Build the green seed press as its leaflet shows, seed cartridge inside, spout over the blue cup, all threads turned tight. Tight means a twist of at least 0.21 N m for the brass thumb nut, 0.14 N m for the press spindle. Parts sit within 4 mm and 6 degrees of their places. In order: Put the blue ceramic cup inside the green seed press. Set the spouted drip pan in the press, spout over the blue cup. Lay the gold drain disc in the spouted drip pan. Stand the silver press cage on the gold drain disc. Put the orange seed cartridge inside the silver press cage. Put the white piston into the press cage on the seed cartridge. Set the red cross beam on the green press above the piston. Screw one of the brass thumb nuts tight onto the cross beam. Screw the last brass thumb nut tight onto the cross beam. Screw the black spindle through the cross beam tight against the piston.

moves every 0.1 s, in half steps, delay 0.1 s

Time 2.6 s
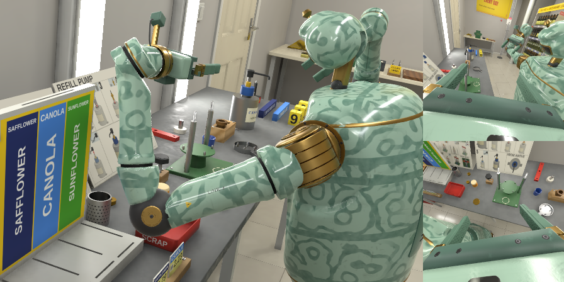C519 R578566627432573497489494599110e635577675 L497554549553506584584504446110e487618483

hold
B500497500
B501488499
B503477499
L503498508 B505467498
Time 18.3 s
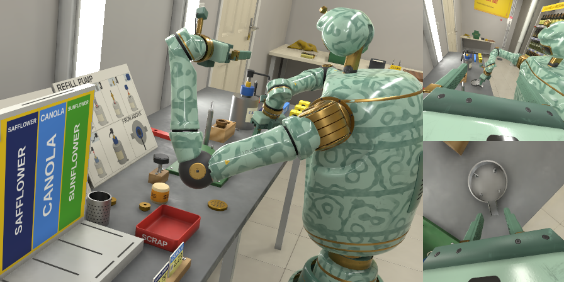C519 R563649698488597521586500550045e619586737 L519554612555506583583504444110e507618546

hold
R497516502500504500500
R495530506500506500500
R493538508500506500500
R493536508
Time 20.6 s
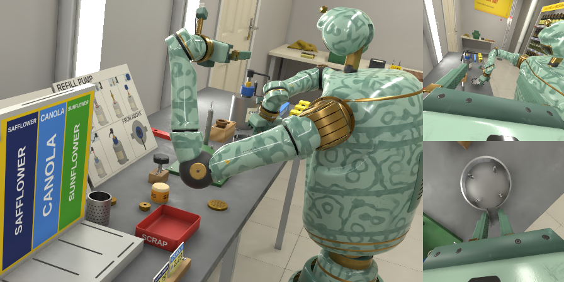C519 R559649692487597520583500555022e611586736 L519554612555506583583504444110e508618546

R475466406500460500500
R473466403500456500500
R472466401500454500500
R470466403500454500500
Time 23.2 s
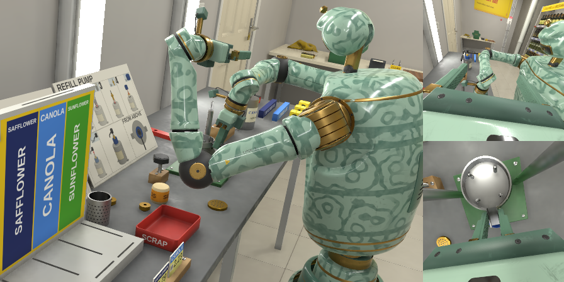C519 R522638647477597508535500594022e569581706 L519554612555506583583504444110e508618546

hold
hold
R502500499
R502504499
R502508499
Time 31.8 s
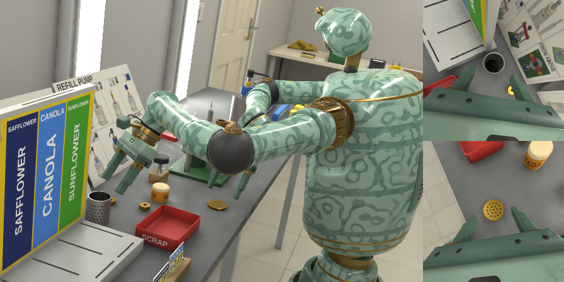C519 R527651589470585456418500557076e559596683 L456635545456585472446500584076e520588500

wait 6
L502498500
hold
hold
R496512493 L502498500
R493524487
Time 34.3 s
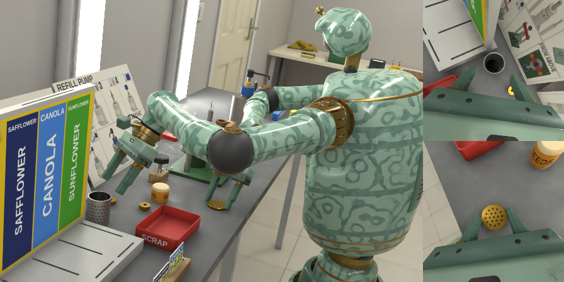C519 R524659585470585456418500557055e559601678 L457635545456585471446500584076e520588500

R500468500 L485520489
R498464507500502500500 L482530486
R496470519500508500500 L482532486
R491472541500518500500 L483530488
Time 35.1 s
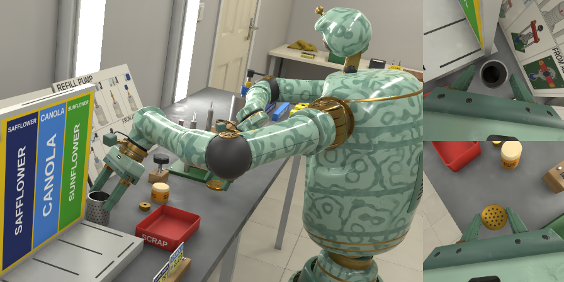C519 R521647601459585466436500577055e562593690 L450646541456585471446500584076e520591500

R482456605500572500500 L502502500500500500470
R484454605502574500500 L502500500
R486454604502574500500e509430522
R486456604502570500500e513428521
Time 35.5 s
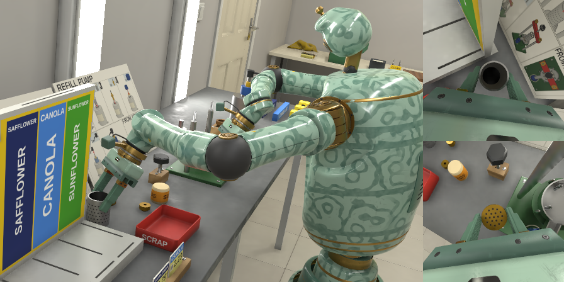C519 R517637623448585491483501599055e565582698 L450646541456585471446500584056e520591500

R487462600502562500500e519444526
R488476587502550500500e518454522
R488488577502538500500e514466517
R489496556500524500500e512486516
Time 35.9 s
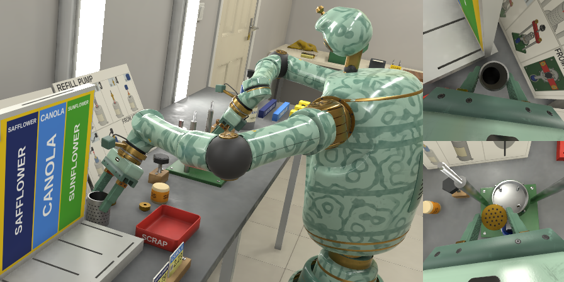C519 R514631643449585513525500597055e568573703 L450646541456585472446500584056e520591500

R492498537500514500500e509496512
R494500520500508502500
R498500509
hold
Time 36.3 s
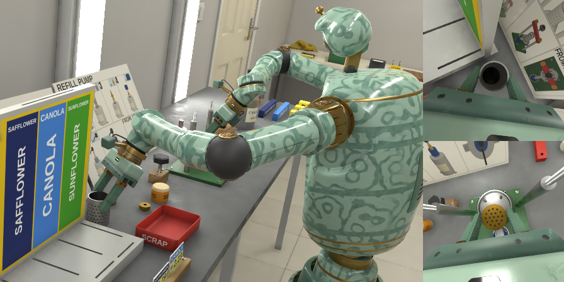C519 R513631650450585518534500594055e570572705 L450646541456585472446500584056e520591500

R500498502
hold
hold
hold
R490502502
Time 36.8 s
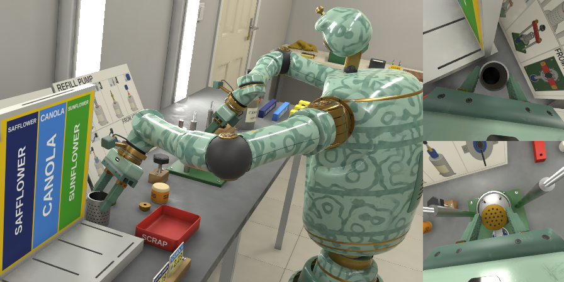C519 R512631651450585518534500594055e570572705 L450646541456585472446500584056e520591500

R479508507
R475512508
R477512508
R484512504
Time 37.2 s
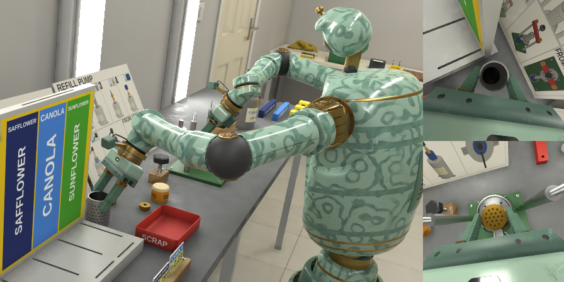C519 R508634652450585518534500594055e569575705 L450646541456585472446500584056e520591500

R492510502
R498506500
hold
hold
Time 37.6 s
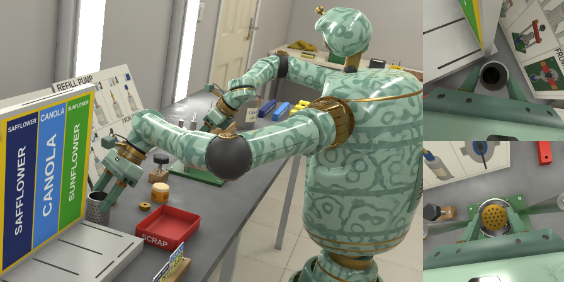C519 R506636653450585518534500594055e569576704 L450646541456585472446500584056e520591500

hold
R502500500
R502504500
R502508500
R502508500
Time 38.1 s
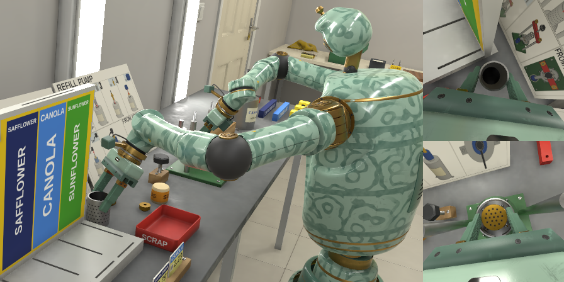C519 R506637653450585518534500594055e569577704 L450646541456585472446500584056e520591500

R502508500
R500508500
R500510500
R502510500
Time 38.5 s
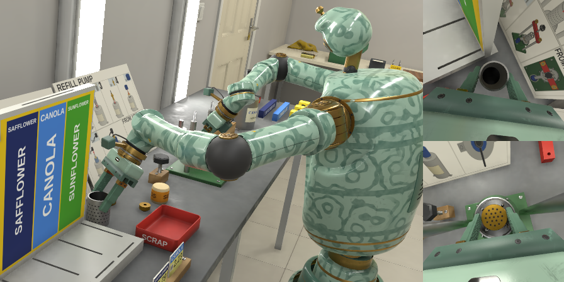C519 R506639653450585518534500594055e569578704 L450646541456585472446500584056e520591500

R502508500
R502508500
R502508500
R502508500
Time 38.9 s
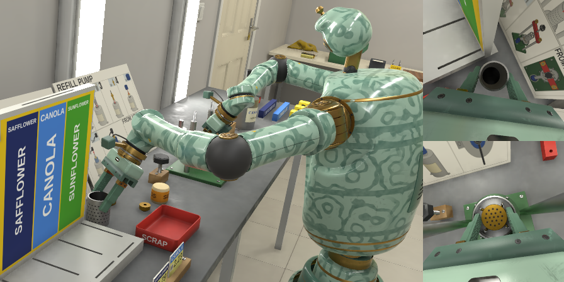C519 R506641653450585518534500594055e568580704 L450646541456585472446500584056e520591500

R502508500
R502498500
hold
R500498500
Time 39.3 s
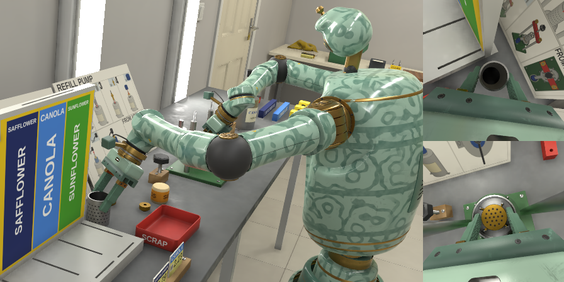C519 R507641653450585518534500594055e568580704 L450646541456585472446500584056e520591500

hold
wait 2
R500500500500500500510
R500500500500500500506
R502498500
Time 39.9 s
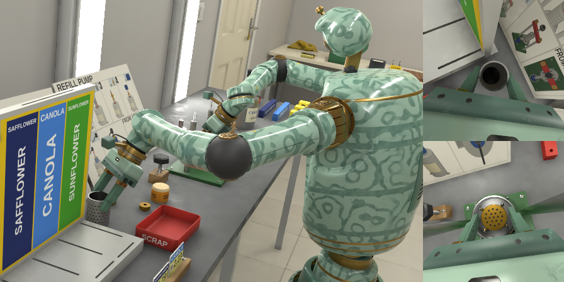C519 R506641653450585518534500594061e568580704 L450646541456585472446500584056e520591500

hold
hold
R500500500
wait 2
R512482497 L500480500
R521466495 L500464502
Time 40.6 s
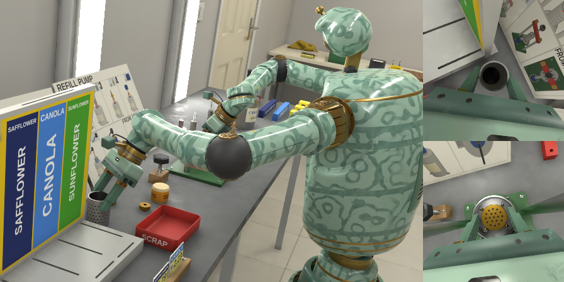C519 R507641653450585518534500594061e569579704 L450646541456585471446500584056e520591500

R527460493 L507458511
R530466497 L514464523
R535474510 L525470543
R545482526500502498500 L538472563e479492524
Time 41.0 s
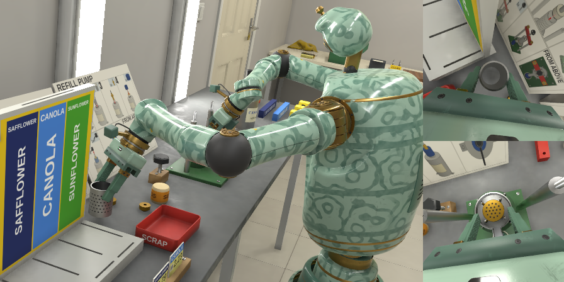C519 R512634652450585518534500594061e571574707 L452639544456585471446500584056e519589502

R557494548 L548474579e471480532
R559502566500504498495 L555476585e466472539
R551506582499504496500 L560478588e463470550
R539508594499504496491 L565478589500502500500e464470554
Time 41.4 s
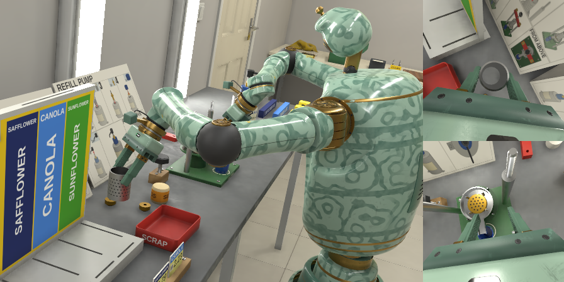C519 R524633663451585518536501593056e582573719 L462634561455585471446500584056e512584510

R524510599500504498500 L567480589502510500500e466466557
R506510601500504498496 L567482589502518500500e471456558
R487506600499506496500 L568482587500526498500e475450557
R474504597499506496496 L569480584500530498500e479446558
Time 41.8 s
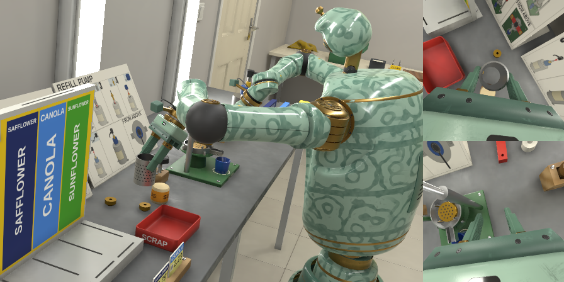C519 R527635684453586519539501592048e598575730 L476630580453585476454499589056e505576522

R463502593500506498500 L571482584502534500500e483452566
R454500591 L574484585502538500500e485462565
R447498587500504498500 L573484583500540498500
R442496586500506498500 L576482585500542498500
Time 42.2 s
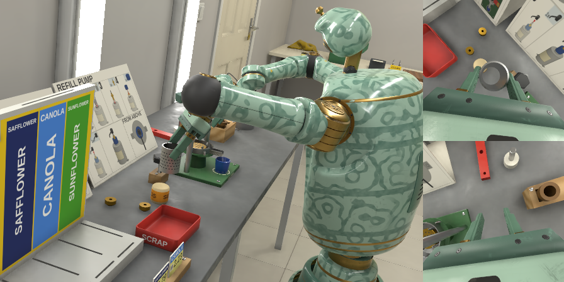C519 R519636705456587520542500591044e603577732 L491626598448585489479500598056e502567536

R439498580 L576484585502542500500
R438498576500504500497 L574486585502542500500
R443498569500504500497 L569486590502542500500
R449500564 L560486597500540498500
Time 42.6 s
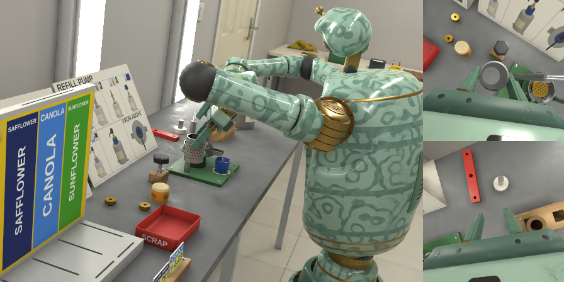C519 R506635723458588521545500589041e597579730 L507623616447585505509500600056e501565553

R460506549 L543488601500536498500
R469510534500502500500 L529490602502532500500
R478514520 L512492594504526499500
R486518510 L503492580502520500500
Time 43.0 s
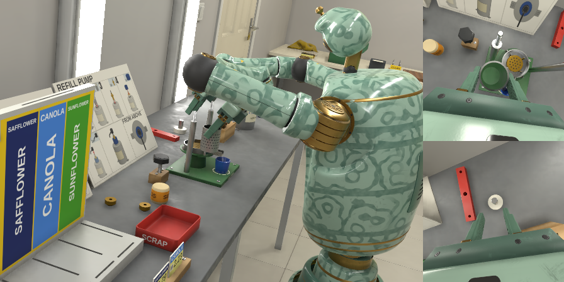C519 R498637733459589521546501589041e592582727 L515621637450585517533501594056e502565569

R492514502 L497494558502514500500
R498506500 L497496540
R500500498 L499496523502504501500
L500496510
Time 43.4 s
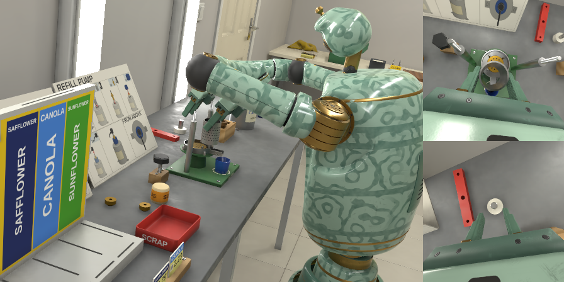C519 R497640734459589521546500589041e591583726 L515621648452585521541500591056e503566575

L501498504500502500500
hold
hold
hold
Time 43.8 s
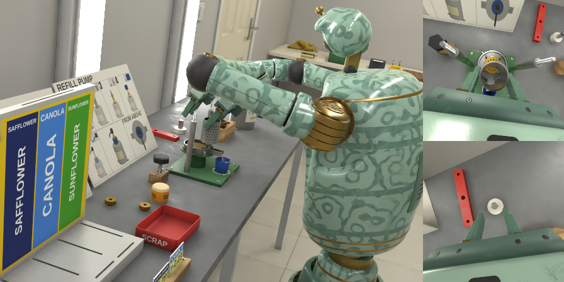C519 R496640734459589521546500589041e591583726 L515621649452585522542500591056e504566575

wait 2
L487498505
L474498510
L468502514500498502500
L472504513
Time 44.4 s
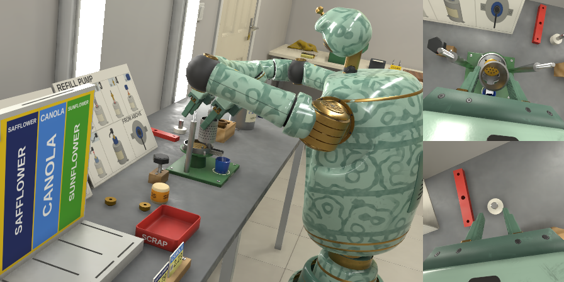C519 R496640734459589521546500589041e591583726 L511621651452585522542500591056e503567575

L481506509
L490508502
hold
L500500500
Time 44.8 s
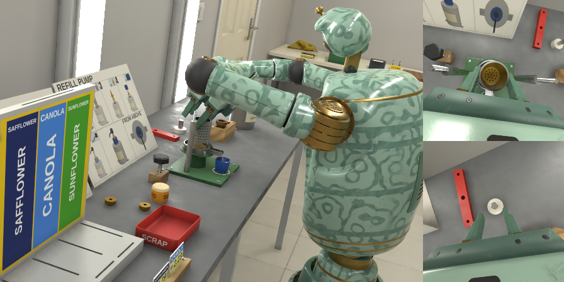C519 R496640734459589521546500589041e591583726 L507623653451585522541500591056e503568575

hold
hold
hold
L502502500
L502506500
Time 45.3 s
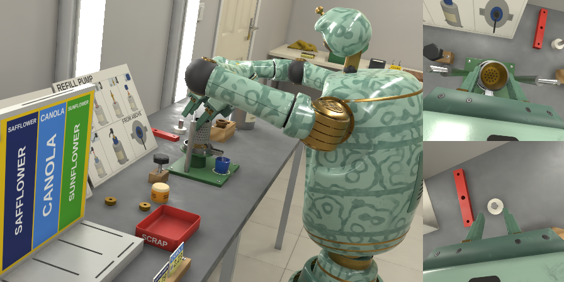C519 R496640734459589521546500589041e591583726 L507624653451585522541500591056e503569575

L501506498
L501506498
L502506500
L502506500
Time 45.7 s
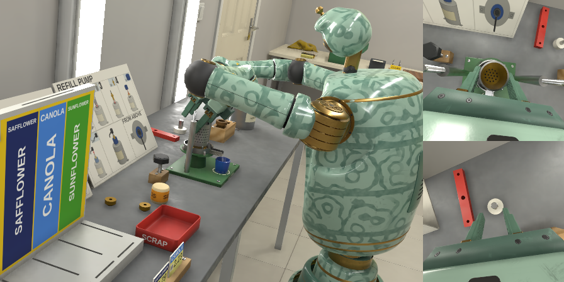C519 R496640734459589521546500589041e591583726 L507626653451585522541500591056e503570575

L502506500
L501506498
L501506498
L502506500
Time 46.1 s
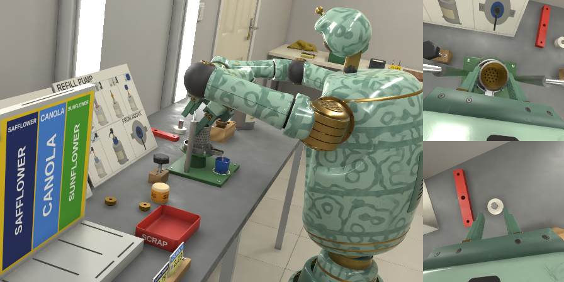C519 R496640734459588521546500589041e591583726 L507627653451584522541500591056e503571575

L502506500
L502498500
hold
hold
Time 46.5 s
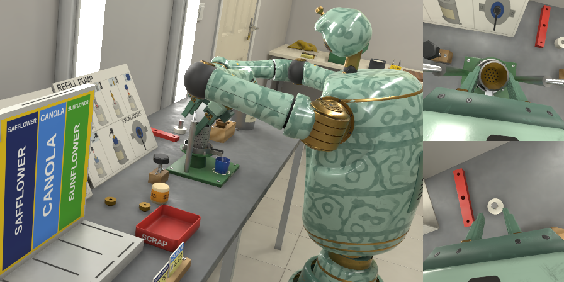C519 R496640734459589521546500589041e591583726 L507627653451585522541500591056e503571576

hold
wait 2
L502498500500500500520
hold
hold
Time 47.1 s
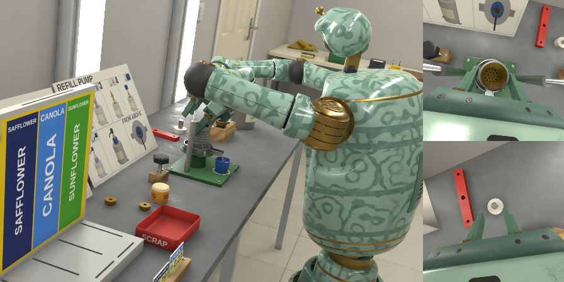C519 R496640734459588521546500589041e591583726 L507627653451585522541500591076e503571576

hold
L500500498
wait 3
L511482495
L522462491
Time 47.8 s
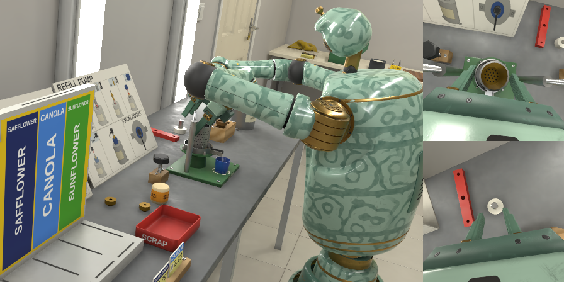C519 R496640734459589521546500589041e591583726 L507626652451585522541500591076e503570575

L530450487
L533450484500498498500
L534464478
L530484470500498498500
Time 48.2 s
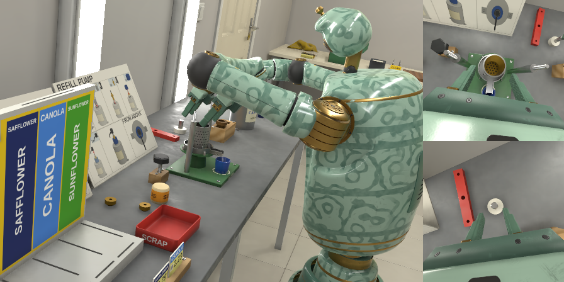C519 R497640734459589521546500589041e591583726 L514617649452585522541500591076e504563574

L522504454499498496500
L511512436497498495497
L496512417496498493500
L481510404496496491500
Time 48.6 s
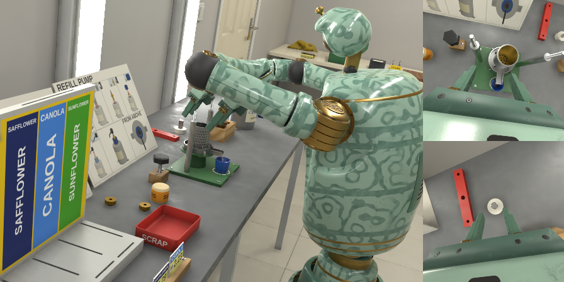C519 R496640734459589521546500589041e591583726 L516618636455587520539499592073e502564564

L470508398496496491500
L464508402496496491497
L460512403494494491500
L456518403494494491500
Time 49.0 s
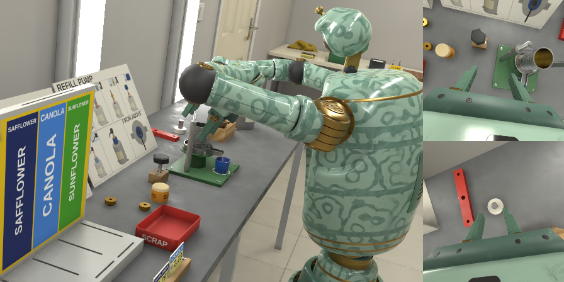C519 R496640734459588521546500589041e591583726 L509621615460590516536499593070e501568539

L455526408496496491500
L454532412496496493500
L453536417497498495500
L454540420
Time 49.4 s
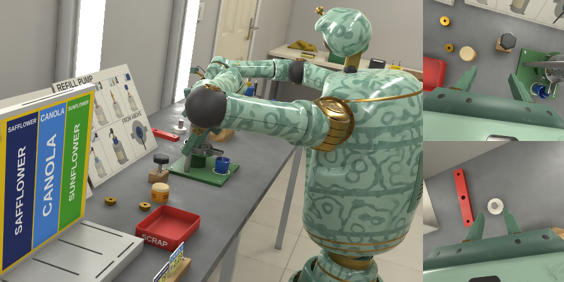C519 R496640734459588521546500589041e591583726 L498627596465593513534500594070e508575516

L459542430
L464542443500498500500
L472538459
L479530474
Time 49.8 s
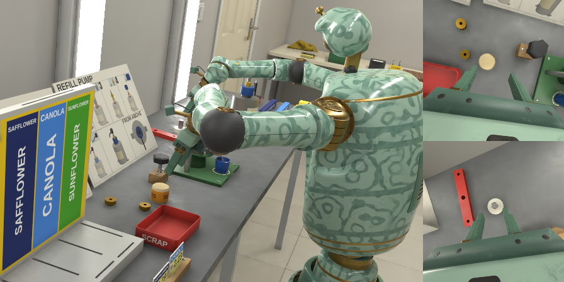C519 R496640733459588521546500589041e591583726 L490636583466593513534499594070e516580504

L485526487
L491522496
L496514501
L498506500
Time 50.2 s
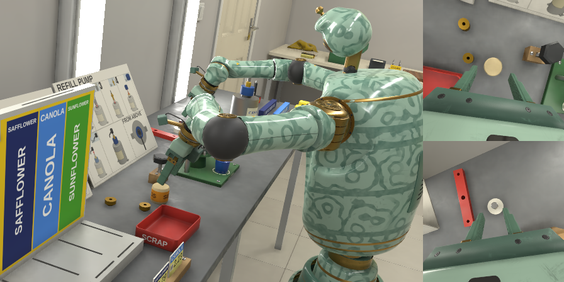C519 R496640734459589521546500589041e591583726 L487641582465593513534500594070e517582503

L498502500
L500500500
hold
hold
hold
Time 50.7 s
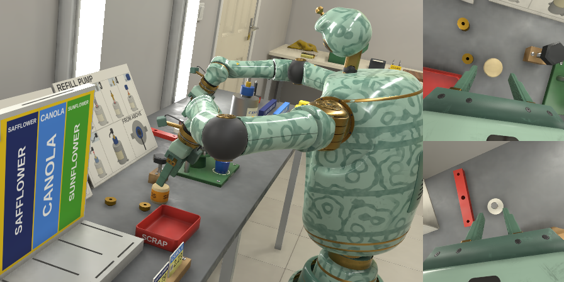C519 R496640734459589521546500589041e591583726 L487642582465593513534500594070e517582503

L494510501
L486520503
L486526503
L489526505
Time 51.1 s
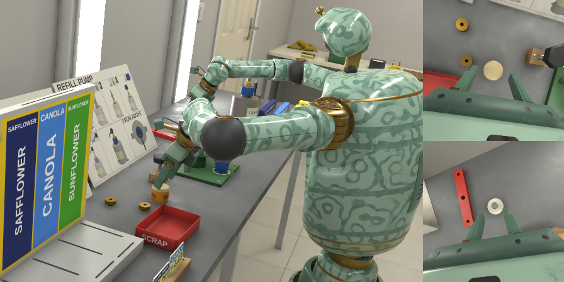C519 R496640734459589521546500589041e591583726 L485646582465593513534500594070e516584504

L493522504e494500508
L494516501
hold
hold
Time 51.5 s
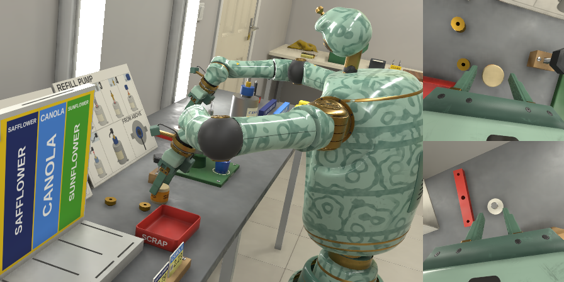C519 R496640734459589521546500589041e591583726 L483649583465593513534500594070e515584506

L502498500500500502468
hold
hold
hold
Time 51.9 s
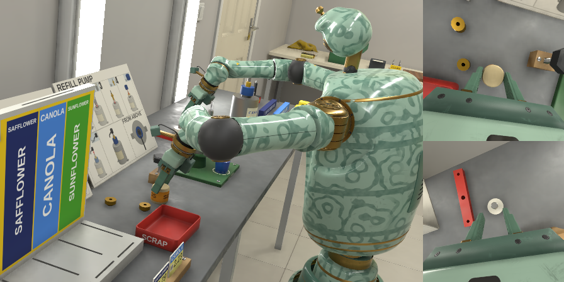C519 R496640734459589521546500589041e591583726 L483649583465593513534500594046e515584506

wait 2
R493516506 L500480500
R483532514 L502464501
R479542515 L506460509500502500500
R480542513 L515462519
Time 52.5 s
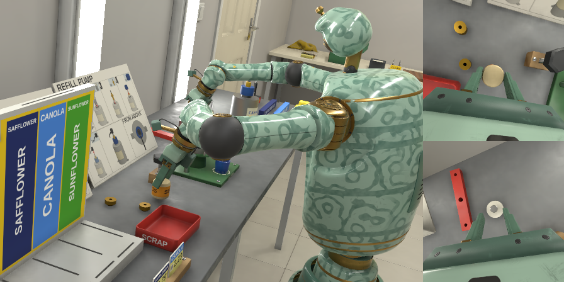C519 R494646736459589521546500589041e588587724 L484643584465593513534500594046e515582505

R483532508 L530464538500506500500
R489524507 L544464555500508500500
R495512503 L552464570500510500500
R498504500500500502468 L557464577500512498500e460472573
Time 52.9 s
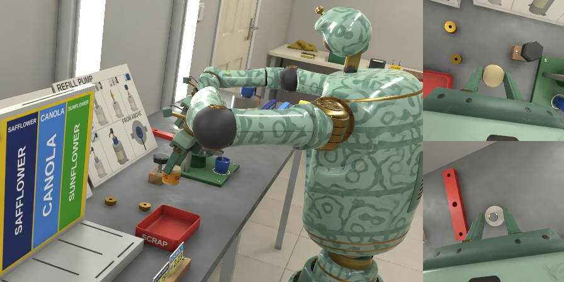C519 R491652738459589521546500589041e585590721 L492636595465593515539500592046e509579514

R500498500 L558462579500514498500
R502498500500500500500 L556460579500516500500
L552456580500516500500
L548452579500516500500
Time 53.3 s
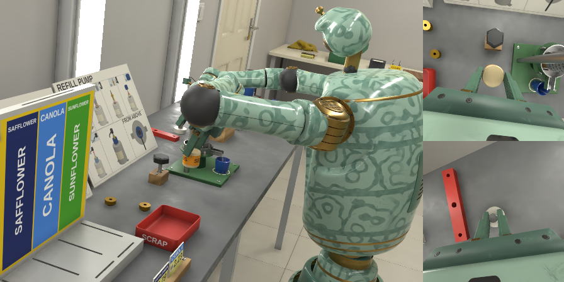C519 R491652737459588521546500589017e585590721 L504627612467593518549500587046e502573532

L546448580502516500500
L540444581502516500500
L533442578500514500500
L527444578500512500500
